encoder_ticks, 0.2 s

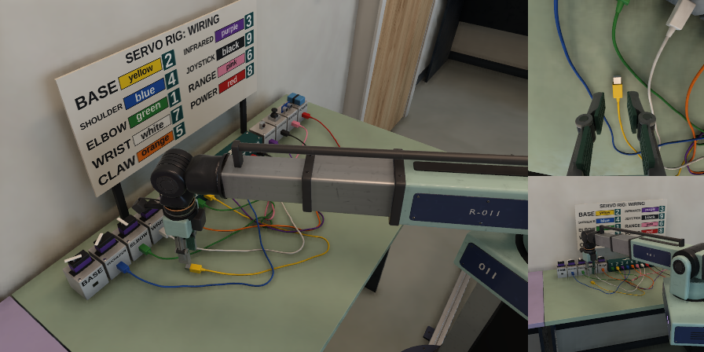R joints 46 85 126 126 0 -85 1, 539 -514 870, 0 0 -100, -74 -68 0, 28. Torso joints 672. Base. Camera 752 72 1608, -44 -62 -65, -82 58 1
2576,3013,126,126,2050,1082,2058,28,672,0,0,2048

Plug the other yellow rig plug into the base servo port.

2577,3013,126,126,2050,1081,2056,28,672,0,0,2048
